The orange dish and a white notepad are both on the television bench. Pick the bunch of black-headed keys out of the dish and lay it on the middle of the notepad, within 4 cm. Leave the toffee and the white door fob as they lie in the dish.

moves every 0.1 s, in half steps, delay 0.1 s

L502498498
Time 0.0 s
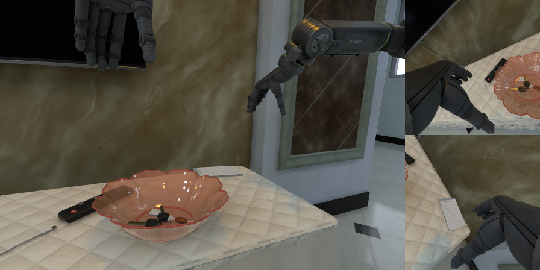C511 R543510401500600500427500568081t513490603i518589604m503590605r489590602l476588586e635463398 L476489321500600500573500432081t513510603i518411604m503410605r489410602l476412586e507443230

R500498498m500499500
Ri498500500m500484499r500491501l500498501
R502498498i496500500m500463488r500464495l502480506
Ri496500500m501452468r502446473l505455497 L500500500
Ri497500500m502463463r502455456l506448474
Rm502482472l504465460
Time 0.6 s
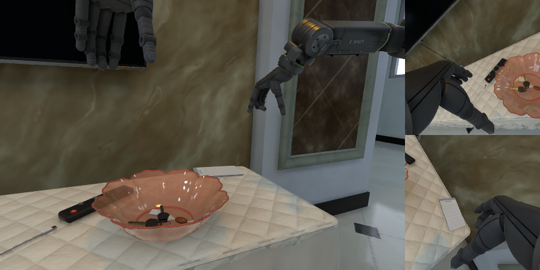C511 R543510401500600500427500568065t513490603i514589604m504546586r490544589l479556590e635463398 L476489321500600500573500432081t513510603i518411604m503410605r489410602l476412586e507443230

hold
Rm500498494l500499486
Rm500500495r500500495l500501495
R491504491500504502500t500506501i500495501 L498498496
R475510475498508504500t500511501i500489501 L495496491
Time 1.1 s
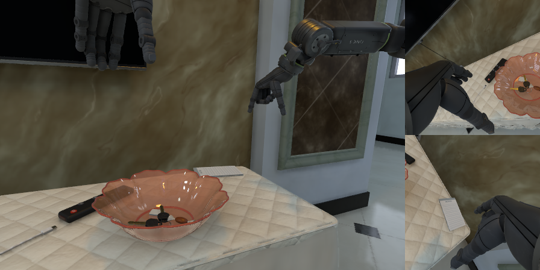C511 R543510401500600500427500568060t513489603i513589604m505536563r491533557l482532551e635463398 L476489321500600500573500432081t513510603i518411604m503410605r489410602l476412586e507443231

R453520454497514506500t500512501i500488501 L488494484
R435528436497518508500t500513500i500487500 L482492478
R421534422497522508500t500512500i500487500 L479492473
R414538413495522509500t500513500i500487500e383488470 L477490471
R410542411495522509500t500507500i500494500e377476453 L475490471
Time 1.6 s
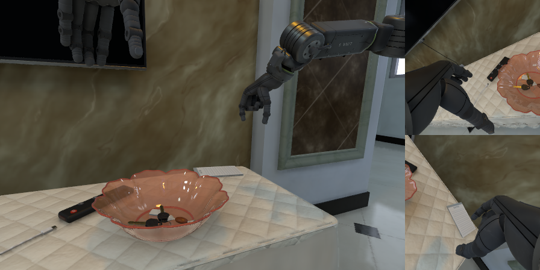C511 R531515390496600498435499576033t513508604i513569605m505536562r491533555l482533550e623461397 L473488318500600500573500432081t513510603i518411604m503410605r489410602l476412586e506444228

R412544411495522509500t501521497i501481497m500500498r500501498l501500498e378482445 L475490473
R412544411495522509500t500502500i500498500m500500501r500501500l501500500e379492437 L475490473
R412544411495522509500t500501500i500498500m500500501e380498427 L475490471
R412544411495522509500t499494501i499507501r500500501l500500501e384508422 L477490471
R412546413497524512500e389522420 L477490471
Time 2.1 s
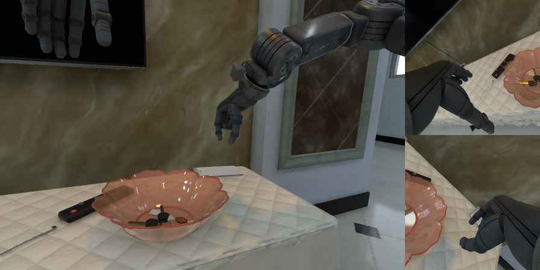C511 R511524371490599496449499586018t513518604i513560605m505536562r491534555l482533550e597458385 L467486312500600500573500432081t513510603i518411604m503410605r489410602l476412586e506447224

R412548413497524512500e394544423 L477488473
R411550415495522511500e399574432 L477488473
R411554417495522509500e407604437 L477490473
R413558419495522509500e415626436 L477490473
R420562426495524509500e425618423 L479490473
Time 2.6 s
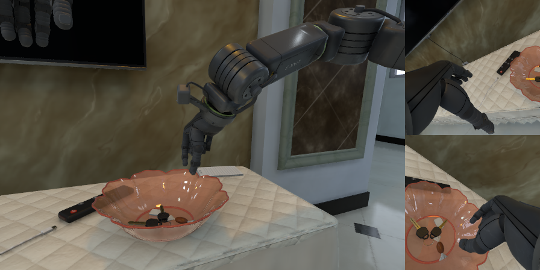C511 R491535353482598495464499593021t512516605i513562605m505536563r491534555l482533550e574469370 L462484306500600500573500432081t513510603i518411604m503410605r489410602l476412586e505450220

R427564433495524511500e438600412 L481490476
R443562451497522510500e455584418 L484492480
R461556469497516510500e471568440 L488494484
R479542487499512506500e484550464 L493496491
R492522497500506504500e492530481 L496496496
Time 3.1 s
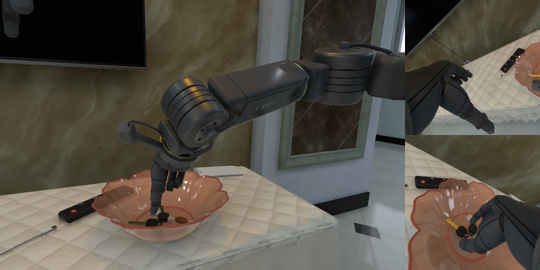C511 R478548341476597495479500598021t512516605i513563605m505536563r492534555l482533550e562489353 L457483301500600500573500432081t513510603i518411604m503410605r489410602l476412586e505452218

R498508502 L500496498
hold
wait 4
R502496500 L504496500
R504496500
hold
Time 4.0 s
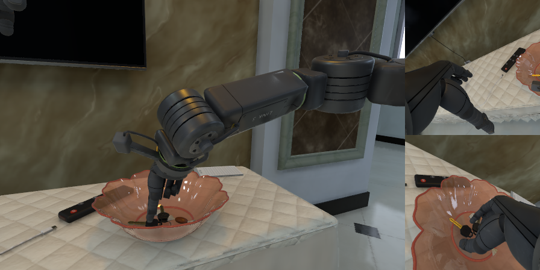C511 R477550341475597495481500598021t512516605i513563605m505536563r491534555l482533550e561493352 L457483301500600500573500432081t513510603i518411604m503410605r489410602l476412586e505452218

hold
hold
R501512512502500500500
R499524524504500502500e501532506
R499536528506500503500e503546506
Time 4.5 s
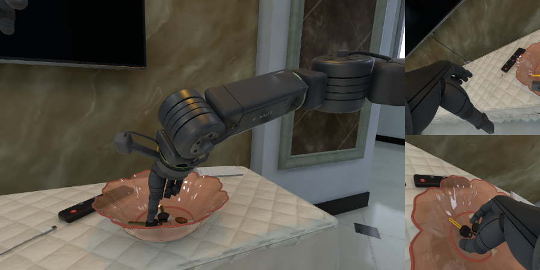C511 R477551342475597496481499598021t512516605i513563605m505536563r492534555l482533550e561493352 L457482301500600500573500432081t513510603i518411604m503410605r489410602l476412586e505452218

R499538524e504550504
R501536512504500500500
R501530506
R502522500
R502512500 L504498500
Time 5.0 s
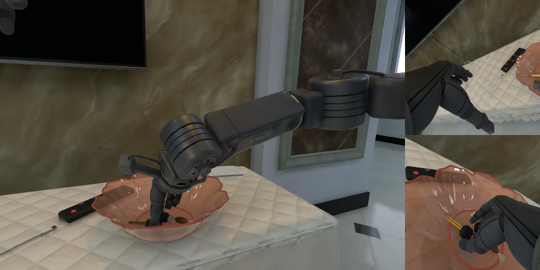C511 R477559346474597498481497598021t512516605i513563605m505536563r492534555l482533550e562501353 L457482301500600500573500432081t513510603i518411604m503410605r489410602l476412586e505452218

hold
Rt500499500
R500504500
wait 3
R502502500t500504500i500496500
R502500500
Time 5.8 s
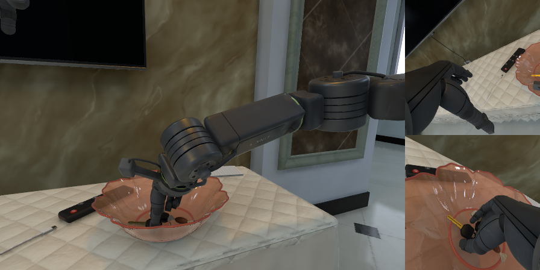C511 R477559346474597498481497598021t512516604i513562605m505536563r492534555l482533550e562502352 L458482301500600500573500432081t513510603i518411604m503410605r489410602l476412586e505452218

Ri500496500
Rt500504500i500496500
Rt500504500i500496500
Rt500504500i500496500
Rt500504500i500496500
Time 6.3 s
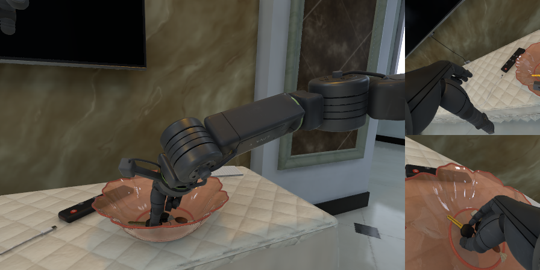C511 R477559346474597498481497598015t513519604i513556605m505536563r491534555l482533550e562502352 L457482301500600500573500432081t513510603i518411604m503410605r489410602l476412586e505452218

Rt499504500i500496500
R500500500t499500500i500499500
Rt500505499i501495499m500500499r500500499l500500499
Rt500507498i501493498m500500497r500500497l500500498
R502500500t501508498i501492498
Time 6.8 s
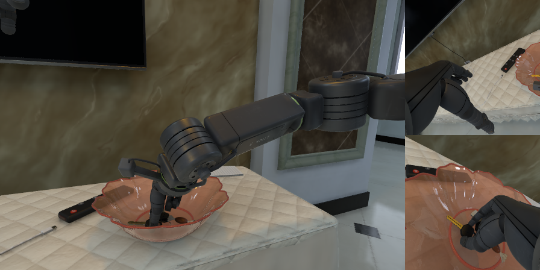C511 R477559346474597498481497598012t513521604i513555605m505537562r492534555l482533550e562502352 L457482301500600500573500432081t513510603i518411604m503410605r489410602l476412586e505452218

Rm500500497l501500498
Rm500500497r500500498l501500498
R500496500t500507499r500500498
R496492500m500500497r500500498l500500498
R492486497t500506499i501495499r500501498
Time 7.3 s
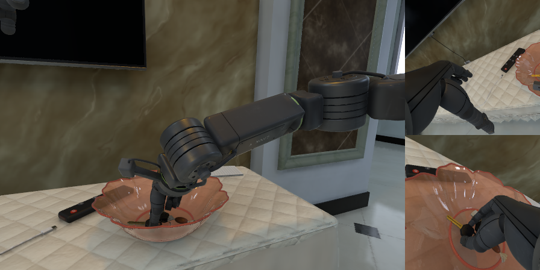C511 R477559346474597498481497598011t513521604i513554605m505537558r492534551l482533547e562502352 L457482301500600500573500432081t513510603i518411604m503410605r489410602l476412586e505452218

R490480497t500505499i500496499l500501499
R492472499494500499500
R496462502484500500500m500500501r500501500
R497444506476500499500
R499426512476500499500 L502498500
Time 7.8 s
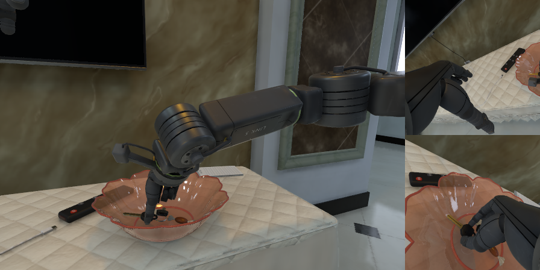C511 R475554346475596493481502598012t513521604i513554605m506537556r492535550l482534545e561500351 L457482301500600500573500432081t513510603i518411604m503410605r489410602l476412586e505452218

R495414524480500498500
R490412533
R490410537
R490408531e501442492
R495404524e501436490
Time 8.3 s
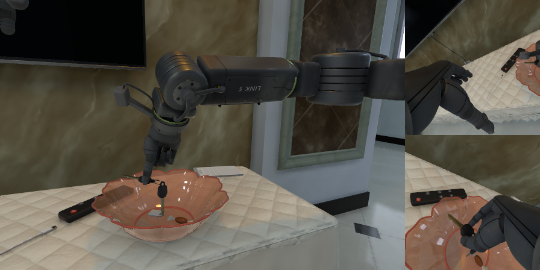C511 R473536351476596483481512597012t513521604i513554605m506537557r492535550l482534545e562491355 L457482301500600500573500432081t513510603i518411604m503410605r489410602l476412586e505452218

R498400514e502432484
R501420508e502448484
R502450502
hold
R502494500
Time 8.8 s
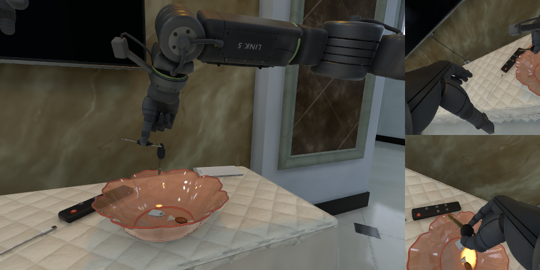C511 R472521353476596483481512597012t513521604i513554605m506537557r492535550l482534545e563479353 L457482301500600500573500432081t513510603i518411604m503410605r489410602l476412586e505452218

hold
hold
hold
hold
hold
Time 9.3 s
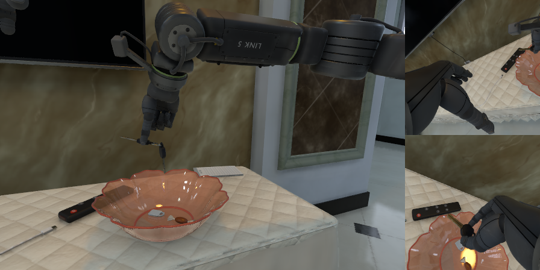C511 R472520354476596483481512597012t513521604i513554605m506537557r492535550l482534545e563479353 L457482301500600500573500432081t513510603i518411604m503410605r489410602l476412586e505452218

R502500500
hold
hold
hold
hold
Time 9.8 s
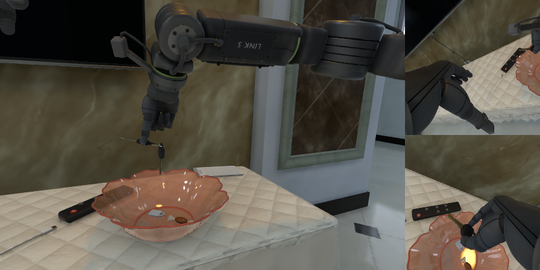C511 R472521354476596483481512597012t513521604i513554605m506537557r492535550l482534545e563479353 L457482301500600500573500432081t513510603i518411604m503410605r489410602l476412586e505452218

R518498518502504500500
R534498538502508500500e523480545
R553500567504512500500e538472571
R565502584504514500500e549468580
R575504598506516499500e557470583
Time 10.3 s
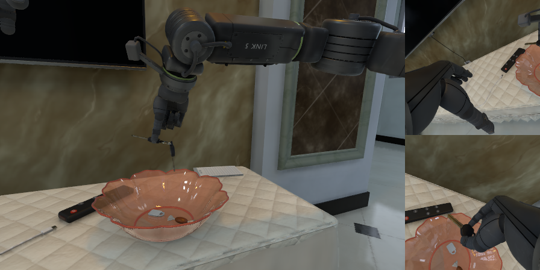C511 R477521361474596486485510598012t513521604i513554605m506537557r492535550l482534545e566476359 L457482301500600500573500432081t513510603i518411604m503410605r489410602l476412586e505452218

R580506604506516499500e562462576
R582508604506516499500e563450562
R582512604504516498500t501506499i501494498e563440546
R584518605504516498500t501507499i501493498m500500499e560450541
R584524603504518498500i501492498r500500499e557470543
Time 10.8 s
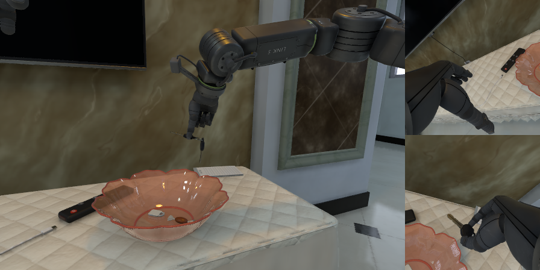C511 R494523382473596493497506600011t513521604i513554605m506537557r492535550l482534545e579467375 L457482301500600500573500432081t513510603i518411604m503410605r489410602l476412586e505452218

R583536598506518497500l500500499e555492547
R581548594506518497500i501493498m500501499e549506546
R578560590506516499500t501508498e543516543
R572568587504516498500e539534545
R557568581504514498500
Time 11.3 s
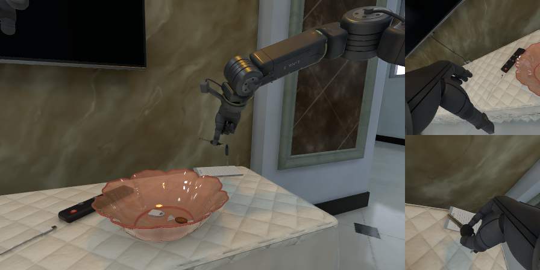C511 R511532403474596500509502600012t513522605i513554605m506537555r492535549l482534545e591464384 L457482301500600500573500432081t513510603i518411604m503410605r489410602l476412586e505452218

R539562579504512498500t501506499i501494499
R513548576t501504499i501495499
R492534571m500499501r500500501l500500501
R474522563
R465520556t500505499e471552492
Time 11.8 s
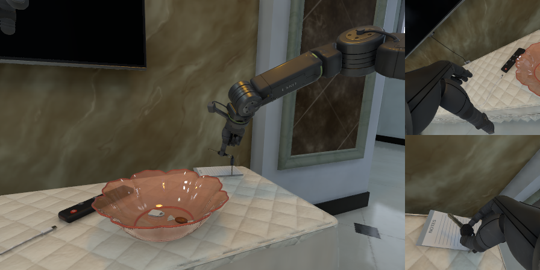C511 R515544420475597504516500599012t514521604i513554605m506537556r492535550l482534545e594472390 L457482301500600500573500432081t513510603i518411604m503410605r489410602l476412586e505452218

R461526544t500506499i501494499e465562490
R462536536t500507499i501493498e463568486
R467544524r500500499e464568484
R472548515m500501499l500500499e468566482
R481546506e478556485
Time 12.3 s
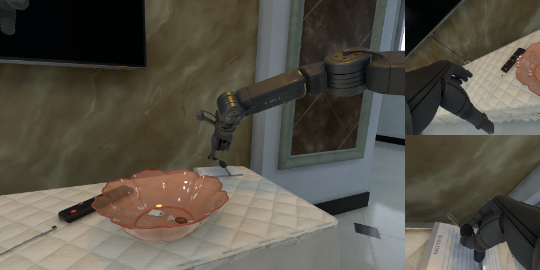C511 R508551428475597504516500599011t513521605i513554605m506537556r492535550l482534545e587484388 L457482301500600500573500432081t513510603i518411604m503410605r489410602l476412586e505452218

R488540503t500508498
R494528499t500507499i500494499
R498520500t500505499i500495499
Rm500499501r500500501l501500501
R502504500
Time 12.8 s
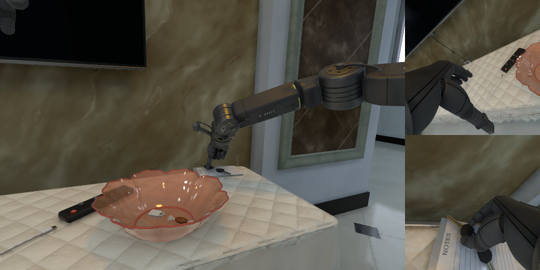C511 R505558429475597504516500599012t513522605i513555606m506538555r492535549l482534545e584493386 L457482301500600500573500432081t513510603i518411604m503410605r489410602l476412586e505453218

hold
hold
hold
Rt500502499i500497499
R502496500t500501500i500500501
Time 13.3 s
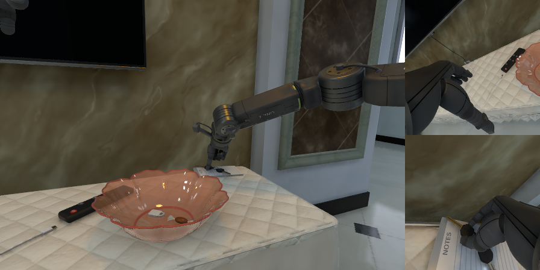C511 R505559429475597504516500599011t513522605i513555606m506537556r492535550l482534545e584493386 L457482301500600500573500432081t513510603i518411604m503410605r489410602l476412586e505453218

Rt500499500i500501500
R502492500t500498500i500502500
R502488498t500497500i500502499
R502480498t500497500i500503500
R504468496t500495500i500507500m500500502r500500502l500500501
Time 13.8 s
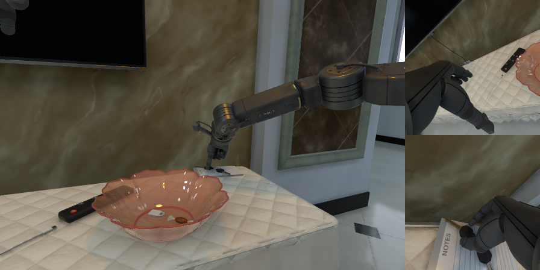C511 R506557429475597504516500599015t513519605i512557605m506537556r492535550l482534545e584492386 L457482301500600500573500432081t513510603i518411604m503410605r489410602l476412586e505453218

R507452495t500497500r500499503
R517432490m500500505r500498503
R524416483i500501500r500499503l500500501
R529420477l500500501
R527434477m500500502l500500501
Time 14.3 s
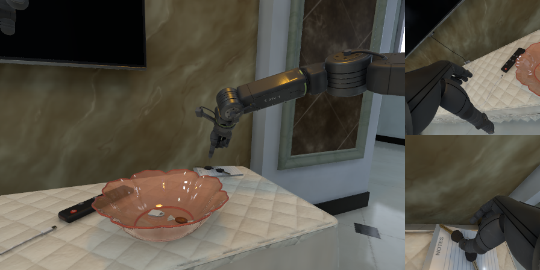C511 R508545427474597504516500599022t513516605i512563606m506536561r492533554l482534547e588485388 L457482301500600500573500432081t513510603i518411604m503410605r489410602l476412586e505453218

R520460484r500500501l500500501
Rl500499503
hold
hold
hold
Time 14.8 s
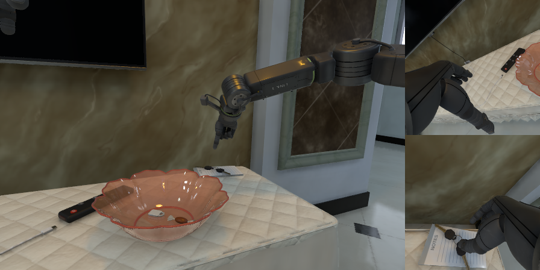C511 R511539424475597504516500599022t513515605i512563606m506536562r492533555l482533550e592478391 L457482301500600500573500432081t513510603i518411604m503410605r489410602l476412586e505453218

hold
hold
hold
hold
hold
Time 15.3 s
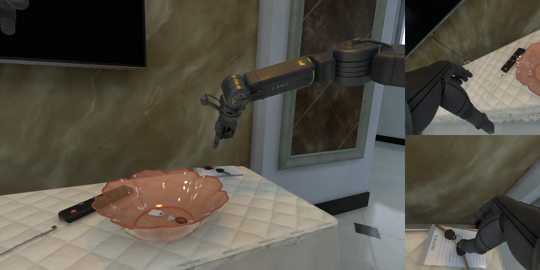C511 R511539425475597504516500599022t513515605i512563606m506536562r492533555l482533550e592478391 L457482301500600500573500432081t513510603i518411604m503410605r489410602l476412586e505453218

hold
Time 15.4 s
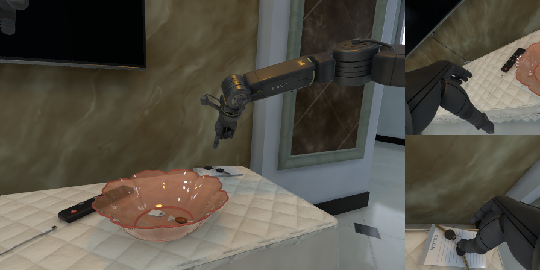C511 R511539425475597504516500599022t513515605i512563606m506536562r492533555l482533550e592478391 L457482301500600500573500432081t513510603i518411604m503410605r489410602l476412586e505453218

hold
R502498500
done
